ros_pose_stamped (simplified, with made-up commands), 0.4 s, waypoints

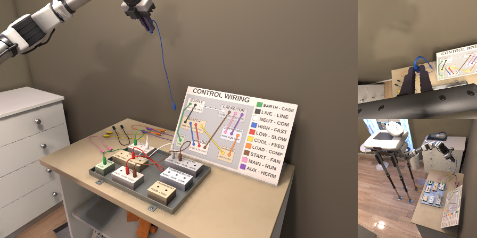R 901 -189 516, 65 0 -76, 0 -100 0, 11. Base. Camera 90 -835 560, 78 49 -39, 53 -85 1
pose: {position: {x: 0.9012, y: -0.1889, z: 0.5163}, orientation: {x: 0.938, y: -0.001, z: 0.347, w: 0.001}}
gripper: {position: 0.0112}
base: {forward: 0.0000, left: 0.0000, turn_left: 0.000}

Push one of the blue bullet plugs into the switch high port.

pose: {position: {x: 0.7800, y: -0.0848, z: 0.5138}, orientation: {x: 0.939, y: 0.000, z: 0.343, w: 0.002}}
gripper: {position: 0.0000}
base: {forward: 0.0001, left: -0.0001, turn_left: 0.000}
